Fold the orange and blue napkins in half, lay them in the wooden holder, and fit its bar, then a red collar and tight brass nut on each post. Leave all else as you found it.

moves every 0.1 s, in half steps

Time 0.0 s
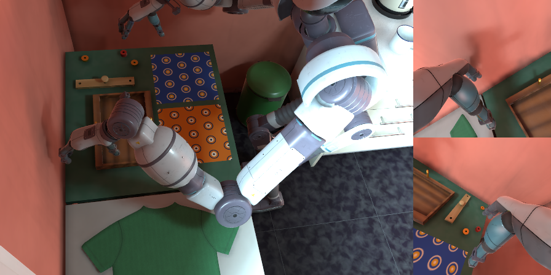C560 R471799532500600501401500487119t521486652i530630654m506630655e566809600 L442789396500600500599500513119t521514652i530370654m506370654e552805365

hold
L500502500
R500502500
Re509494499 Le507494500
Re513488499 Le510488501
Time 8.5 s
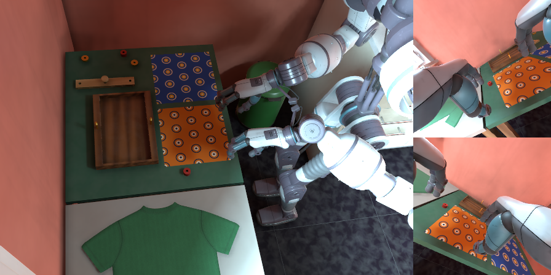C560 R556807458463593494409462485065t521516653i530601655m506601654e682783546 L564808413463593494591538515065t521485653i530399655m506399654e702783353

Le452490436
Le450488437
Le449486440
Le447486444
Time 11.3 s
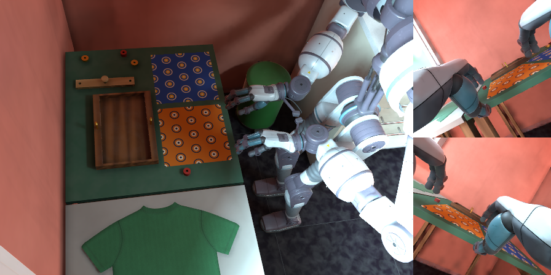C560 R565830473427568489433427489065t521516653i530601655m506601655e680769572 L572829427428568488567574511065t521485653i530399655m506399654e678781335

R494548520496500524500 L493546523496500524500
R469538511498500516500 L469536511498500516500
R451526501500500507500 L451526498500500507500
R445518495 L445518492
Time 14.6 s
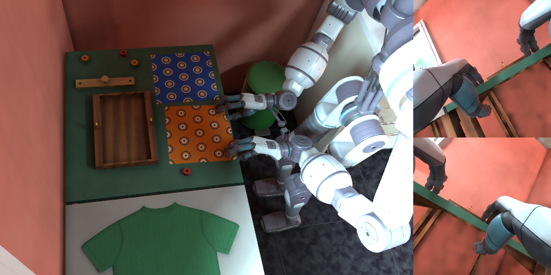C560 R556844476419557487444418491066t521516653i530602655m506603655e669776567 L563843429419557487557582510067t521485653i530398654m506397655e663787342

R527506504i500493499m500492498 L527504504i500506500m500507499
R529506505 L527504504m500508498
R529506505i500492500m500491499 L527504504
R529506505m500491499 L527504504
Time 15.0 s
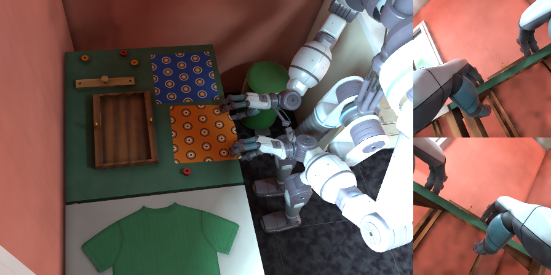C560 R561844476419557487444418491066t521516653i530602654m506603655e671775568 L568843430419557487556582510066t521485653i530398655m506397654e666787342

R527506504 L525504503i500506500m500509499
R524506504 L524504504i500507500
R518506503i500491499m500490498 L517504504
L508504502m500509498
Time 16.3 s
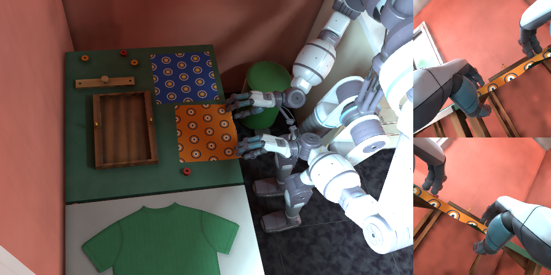C560 R564841477419557487443418491056t521516653i529593654m506592653e674773570 L571840430419557487557582510058t521485653i530406654m506408653e667786340

R472490494i500506500m500506502 L473490496i500495501m500493502
R473498496t500502500i500498500m500500502 L473496496t500498500i500501501m500500502
R481498496t500505500i500495500m500497501 L479498497t500495500i500505500m499504501
R489498498t500506500i500496500 L487496499t500494500
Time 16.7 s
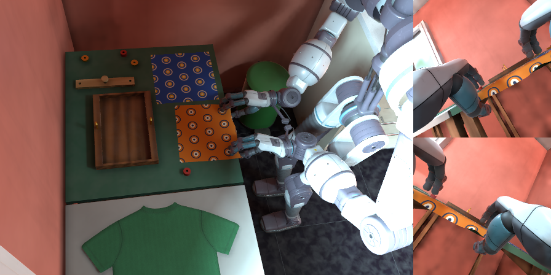C560 R558839476419557487443418491055t521517653i529592654m506593655e671774569 L565838429419558487557582510057t521483653i530405655m506406655e665786340

R497496499t500506500i500496500m500495500 L497496499t500494500i500505500m500505500
R503496501t500505500i500496500m500495500 L503496501t500495500i500505500m500505500
R506496501t500505500m500495500 L506496501t500496500i500505500m500505500
R506494501t500505500i500496500m500495500 L506496501t500496500i500505500m500505500
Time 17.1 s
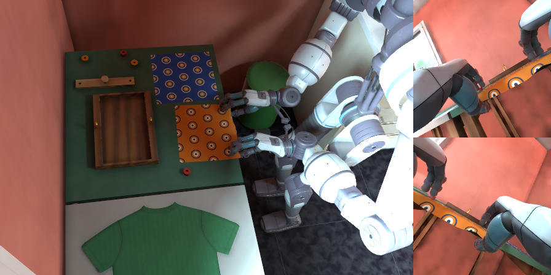C560 R558838476419557487443418491043t521524653i529587654m506587654e671774569 L565837429419558487557582510044t522476653i530411655m506412655e665785340

R507496503t500505500i500496500m500495500 L507496500t500495500i500505500m500505500
R507496503t500505500i500496500m500495500 L507496500t500495500i500505500m500505500
R506496501t500505500i500496500m500495500 L506496501t500495500i500505500m500506500
R506496501t500505500i500496500m500495500 L506496501t500495500i500505500m500506500
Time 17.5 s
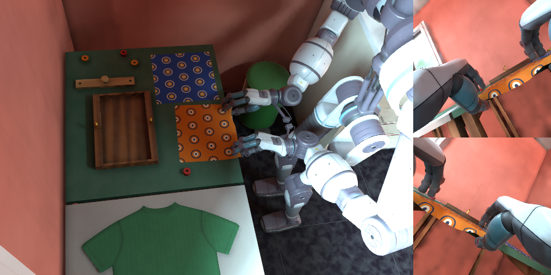C560 R559837476419557487443418491032t521529653i529583654m506582654e672773570 L566836429419558487557582510033t522472653i530417655m506418655e666785339

R506496501t500505500i501496500m500495500 L506496501t500495500i500505500m500506500
R506496501t500505500i501496500m500495500 L506496501t500495500i500505500m500506500
R506496501t500505500i500496500m500495500 L506494501t499495500i500505500m500506500
R506496501t500506500i500496500m500495500 L507494500t499495500i500505500m500506500
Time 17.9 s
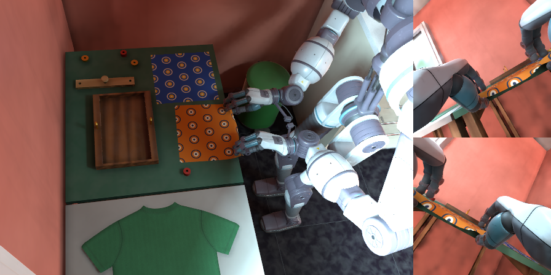C560 R560836476419557487443418491019t522536654i530577654m506574655e673772571 L567835430419558487557582510019t522465654i530424655m506427655e666785339

R506494501t500506500i500496500m500495500 L507496500t500494500i500505500m500506500
R507494500t500506500i500496500m500495500 L506496501t500494500i500505500m500506500
R507496500t500506500i500496500m500495500 L506496501t500494500i500506500m500506500
R507496500t500506500i500495500m500495500 L507496500t500494500i500506500m500506500
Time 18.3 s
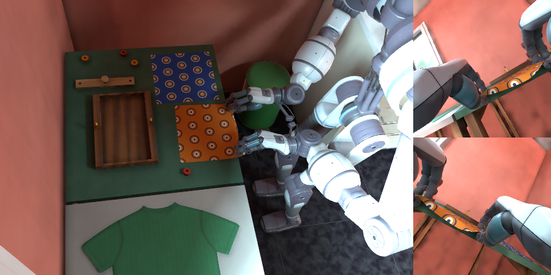C560 R561835476419557487443418491006t522543654i530572655m506568655e674771571 L568834430419558487557582510005t521458654i530430655m506434655e667785339

R508496502t500506500i500495500m500495500 L507496500t500494500i500506500m500505500
R508496502t500506500i500495500m500495500 L506496501t500494499i500506499
R508496502t500506500i500495500m500495500 L506494501t500494499i500506499m500502499
R506494501t500507499i500494499 L506494501t500496499i500504499
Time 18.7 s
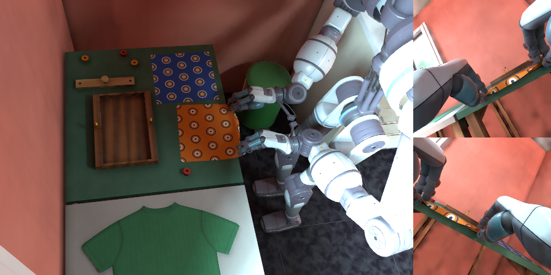C560 R563834477419557487443418491000t522548655i530568655m506564656e675770572 L570833430419558487557582510000t522455654i530435655m506438656e668784338

R506496501t500504499i500493499 L506496501t501483494i499511495m501507496
R504496500t500513496i499492497m500494497 L506498501t503470488i499520491m501510495
Rt502527490i499484493m501490494 L503498501t505460482i499524488m501512494
R500496500t504540482i498477489m501486492 L500496500
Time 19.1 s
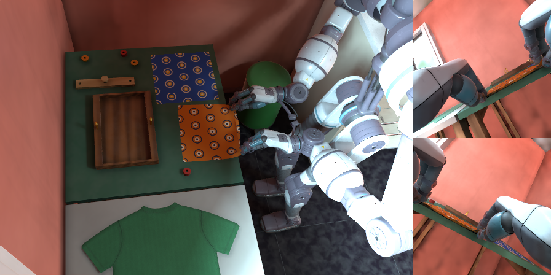C560 R564833477419557487443418491000t521548655i530565655m506563656e675770573 L571832430419558487557582510000t519452653i527443653m505442653e669784338

Rt506542480i498475488m501485492
L500498500i500521489m503509494
R500492500t507540481i497479489 L500492500
R500482500 L500484500
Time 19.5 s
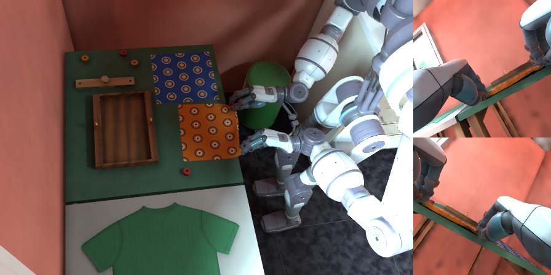C560 R564832477419557487443418491000t519550654i531562654m503562655e675769573 L570831430419558487557582510000t519449653i529440654m505441654e669784338

R500476500 L500478500
R500476500 L500476500
R501480502 L500478500e494496490
R501484502 L500482500e492496491
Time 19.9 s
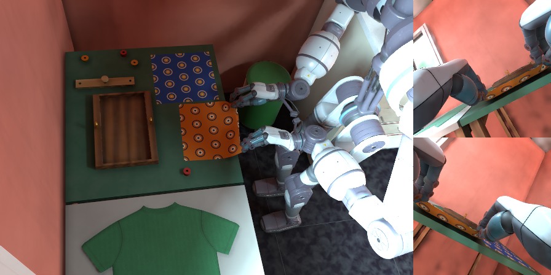C560 R564827477419558487443418491000t519550654i530562654m503562655e676768574 L571827430419558487557582510000t519449653i530440654m505441654e669783336

R500492500 Le497498495
hold
hold
hold
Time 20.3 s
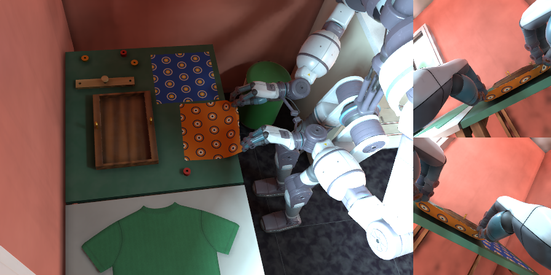C560 R564826477419558487443418491000t519550654i530562654m503562655e677767575 L570825430419558487557582510000t519449653i530440654m505441654e668783336

R497488499 L497488499
R493474500 L492472498
R487458499 L486458497
R484450498501500497500 L483448496499500498500
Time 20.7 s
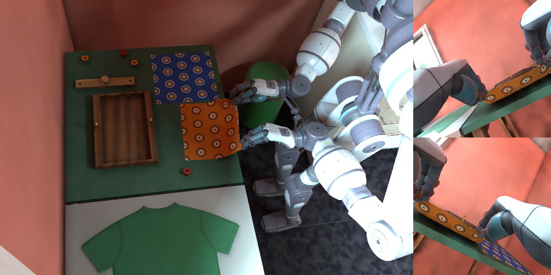C560 R562821477419558487443418491000t519550654i530562654m503562655e677766576 L569820430419558487557582510000t519449653i530440654m505441654e668782335

R478438495 L478436495500500496500
R471428495500498496500 L471426495e484490482
R461422494501498494500 L462420496502500496500e476492485
R453420494501500494500 L453420494501500494500e471494488
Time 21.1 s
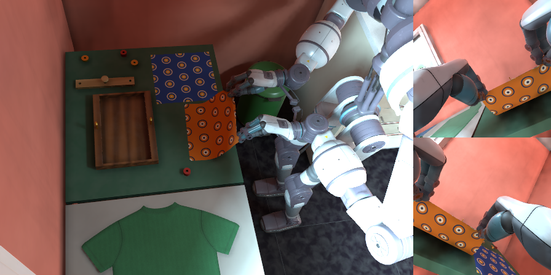C560 R556807475421561487440420490000t519550654i530562654m503562655e677765578 L563805429421560487559580510000t519449653i530440654m505441654e665781332

R448422493501500494500 L445422492501500494500e466498491
R441424493501500494500 L440424491501500494500e459500495
R437428491501500494500 L435426492501500494500e454500499
R432430491501500494500 L434428493500502493500e448500500
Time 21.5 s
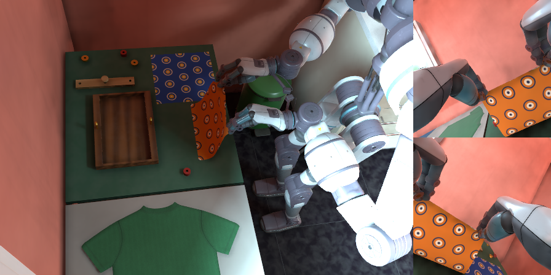C560 R544791474424564488437423489000t519550654i530562654m503562655e670768577 L551789427424564487563577511000t519449653i530440654m505441654e657780331

R431434492502500492500 L432432494501502490500e441500505
R429436493501500487500 L429434493502500489500e433502510
R426436495502500484500 L426434495504500488500e424500515
R424442496504500483500 L423440495502500484500e419498519
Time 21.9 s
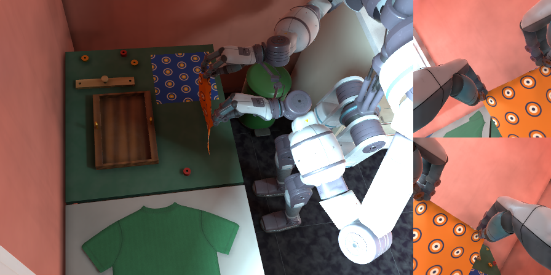C560 R531779473429569489432428489000t519551654i530562654m503562655e650772577 L538777426429569488568572511000t519449653i530440654m505441654e643781333

R421442496504498483500 L421440496503500482500e411496521
R420442497503498482500 L420442497504500481500e406492524
R418446498503500479500 L418446498504500481500e403488527
R415448497503500479500 L413448498504500481500e402482529
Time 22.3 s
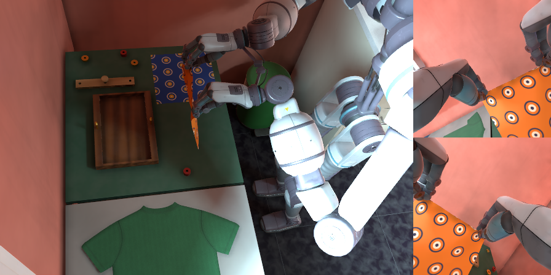C560 R512766472440579491422439487000t519551654i530562654m503562655e622771577 L520764426440579490578561513000t519449653i530440654m505441654e623779338

R412454497503500479500 L413454498503500479500e403476531
R411460498503500479500 L411460498503500479500e405472533
R411466498503500479500 L408466497503500479500e411470531
R410472496503500479500 L408472497504502481500e418470531
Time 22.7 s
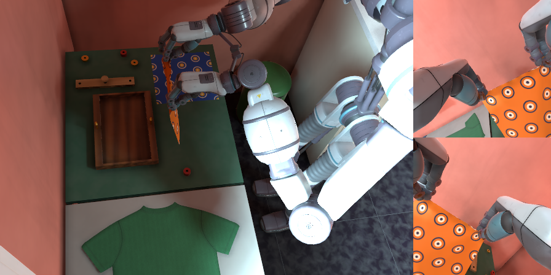C560 R494758472453588493413452486000t519551654i530562654m503562655e597766572 L501756426453588492587548514000t519449653i530440654m505441654e603774345

R411478495503500482500 L414478496504502483500e431470525
R420488494502498484500 L422490493503500486500e445474521
R434492493501498490500 L434494493503500491500e456476516
R446496494501500494500 L446496494503500493500
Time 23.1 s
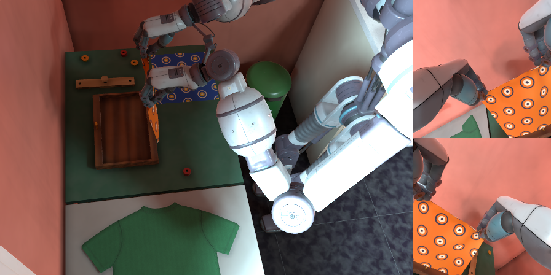C560 R477755471464593494408463484000t519551654i530562654m503562655e581762565 L485753425463593494592537515000t519449653i530440654m505441654e590768350

R463500495500500496500 L462500496502500496500
R475496497501500497500 L472498497501500497500
R486498500 L486500497
hold
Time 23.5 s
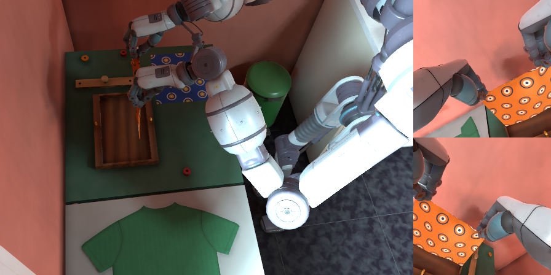C560 R471755470466594495407466484000t519551654i530562654m503562655e576761562 L478752424466594494593534515000t519449653i530440654m505441654e586766352

hold
hold
hold
R500500500
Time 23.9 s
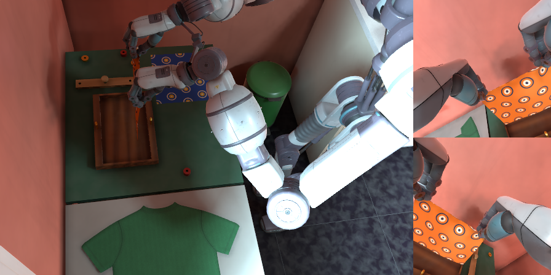C560 R471755470466594495407465484000t519551654i530562654m503562655e576761562 L479752424466594494593535515000t519449653i530440654m505441654e586766352

R501506502 L500506500
R506518501 L504518500
R510532501 L510532501
R513544501 L514544503
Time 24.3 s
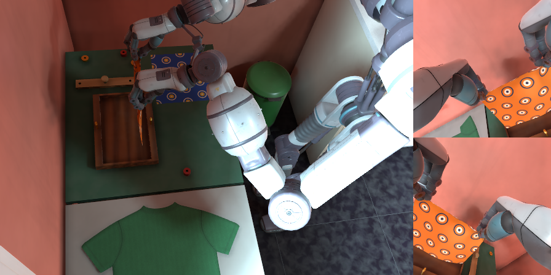C560 R472759470466594495407465484000t519551654i530562654m503562655e579762563 L479756424466594494593534515000t519449653i530440654m505441654e589767351

R515550505 L514550503e528516492
R515554505 L516556502
R512554504e530512509 L514554503
R508552502e526512507 L509552503
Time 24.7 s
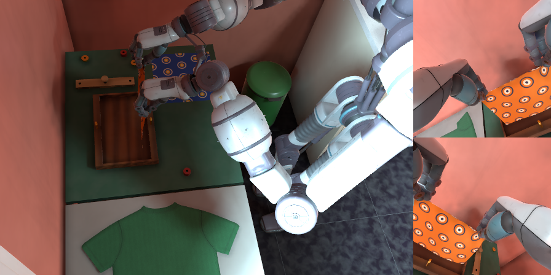C560 R475770471466594495407465484000t519551654i530562654m503562655e585765564 L483767425466594494593535515000t519449653i530440654m505441654e595771350

R501546502500502500500e517510501 L500546500
R490540499 L489538498
R481532496 L481532496
R473528496 L473528496
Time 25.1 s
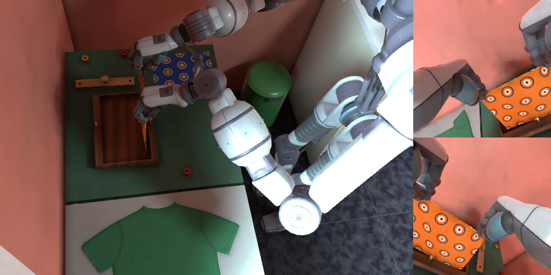C560 R474778471466594495407465485000t519551654i530562654m503562655e587767564 L481775424466594494593535515000t519449653i530440654m505441654e598773350

R468528494 L469528496
R465528494 L467528493
R465528494 L465528494
R465528494 L465530494
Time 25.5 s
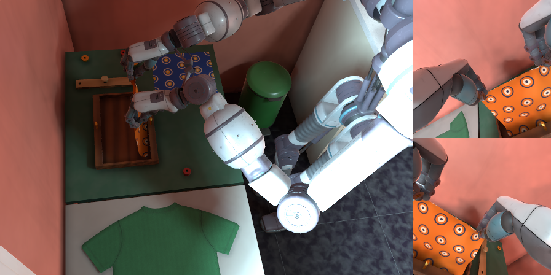C560 R467784470466594495407466485000t519551654i530562654m503562655e585769560 L474782423466594494593534515000t519449653i530440654m505441654e596773352

R465528494 L465530494e489494505
R465528494 L465528494e488494503
R463528495 L464528492e489494505
R465530494 L465530494
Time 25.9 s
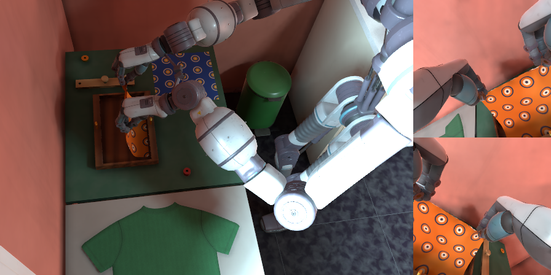C560 R459790468466594495407466485000t519551654i530562654m503562655e582770555 L466788422466594494593534515000t519449653i530440654m505441654e594772353

R465528494 L462526493
R466530496 L465528494
R463528495 L465530494
R465526494 L465528494
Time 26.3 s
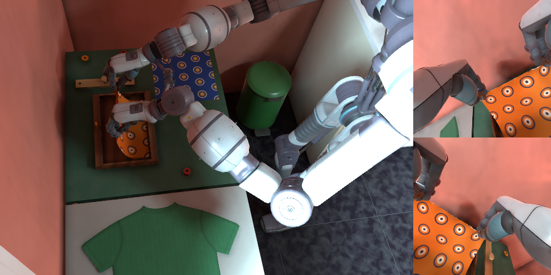C560 R452796467466594495407466485000t519551654i530562654m503562655e579770550 L459794421466594494593534515000t519449653i530440654m505441654e591772356

R465528494 L465530494
R465530494 L465530494
R465528494 L466528496
R465528494e481496481 L465526494e482490509
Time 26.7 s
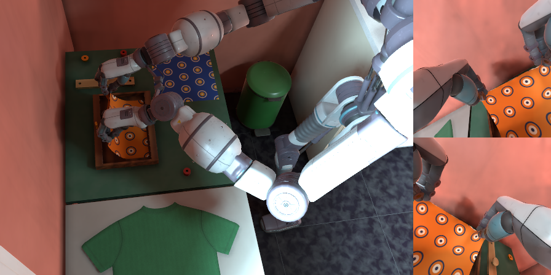C560 R444803466466594495407466485000t519551654i530562654m503562655e576771545 L451800419466594494593534515000t519449653i530440654m505441654e589771359

R468526494 L468526494
R473520496 L473522496
R484516498 L484514498
L494504499
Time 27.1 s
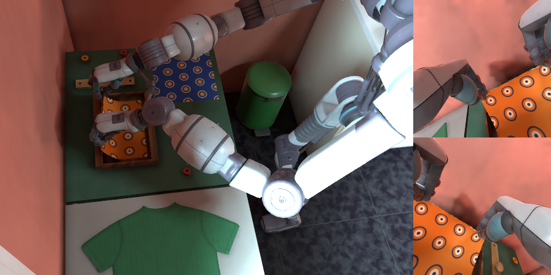C560 R439807465466594495407466485000t519551654i530562654m503562655e573770542 L445805418466594494593534515000t519449653i530440654m505441654e586770361

hold
R500498500 L500500500
hold
hold
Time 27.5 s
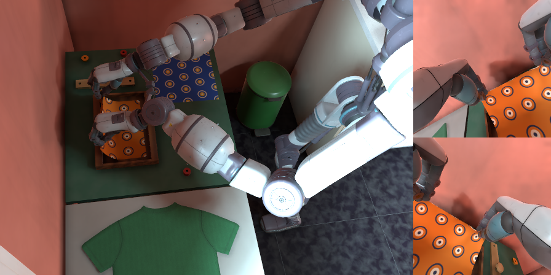C560 R438807465466594495407465485000t519551654i530562654m503562655e573770542 L445805419466594494593535515000t519449653i530440654m505441654e586769361

R511506502 L511504502
R524510504 L524510504
R534512504 L537516505
R537512505 L539516506
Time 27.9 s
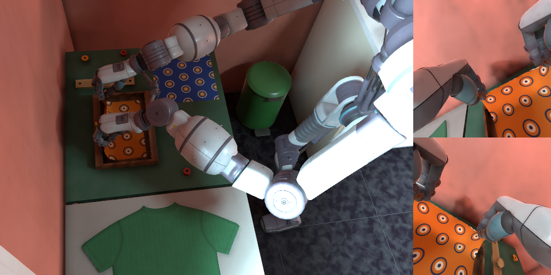C560 R443809466466594495407466485000t519551654i530562654m503562655e576772543 L449807419466594494593535515000t519449653i530440654m505441654e589772361

R537516505 L539518506
R535522506 L537522505
R532520506 L534524504e524512489
R529522505 L531522504
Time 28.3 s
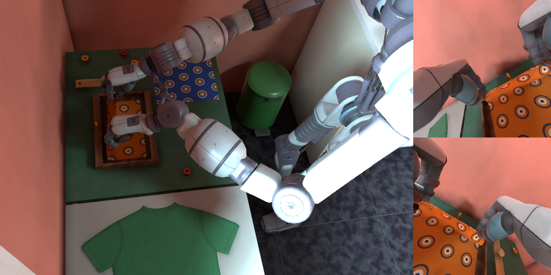C560 R450813467466594495407465485000t519551654i530562654m503562655e582775546 L457811420466594494593535515000t519449653i530440654m505441654e595775359

R527522504 L528522506
R524524504498500501500 L527526504500500500500
R522524505 L525528505
R522528505 L525528505501500502500
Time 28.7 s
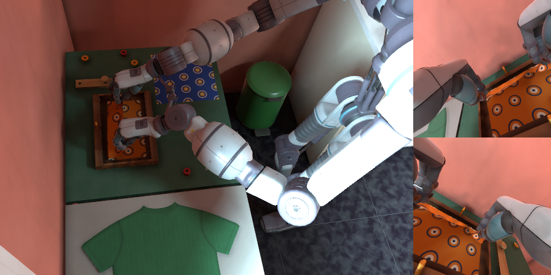C560 R455818468465594494408465485000t519551654i530562654m503562655e588777548 L463816421466594494593535515000t519449653i530440654m505441654e600778358

R521524503501500502500 L524526504499500503500
R521526503e522508508 L523528502
R523526502e520506509 L523528502
R521526503499500503500 L524528504501500502500
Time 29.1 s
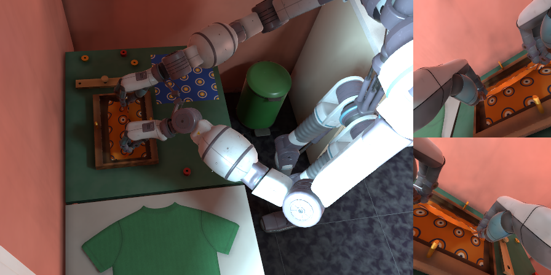C560 R460823468465593494408464485000t519551654i530562654m503562655e592779549 L468822422464593494592536515000t519449653i530440654m505441654e605781358

R523526502 L524528504
R521526503 L523526502
R519522504 L518522503498500501500e514506496
R516520502t507538482m504486492 L514518503t507466484i499522489
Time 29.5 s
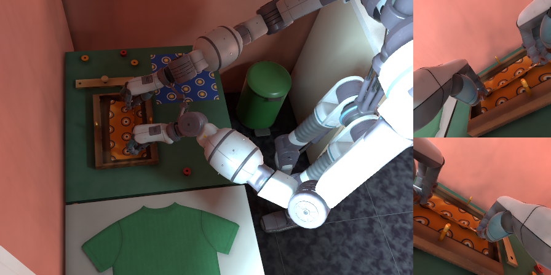C560 R464828469463593494408463485000t519551654i530562654m503562655e597781549 L473827423463593494592537515000t519449653i530440654m505441654e609783358

R508512502t505526488i499488493m503493494 L508510502t505477489i499512493m501503496
Rt503502497i500508501m503508499 Lt503499498i500494500m500490501
Rt502486499i500513500m502517500 Lt502515501i501483501m500484501
Rt502482501i500516501m502516500 Lt502519502i501483502m500483501
